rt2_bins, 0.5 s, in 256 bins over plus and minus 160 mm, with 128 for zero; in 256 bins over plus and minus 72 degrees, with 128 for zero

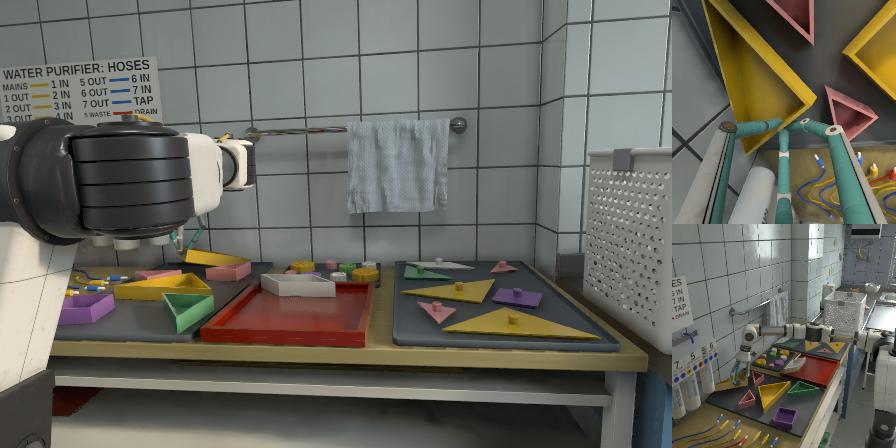R 771 139 79, 22 24 -95, -72 70 0, 0, tips 0 -8 199, 2 5 198, -5 3 199. Base. Camera -361 -464 324, 98 13 -15, 12 -99 -4

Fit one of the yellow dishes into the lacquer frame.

0 82 77 155 123 130 155 187 128 128 128 130 128 130 128 128 128 128 128 128
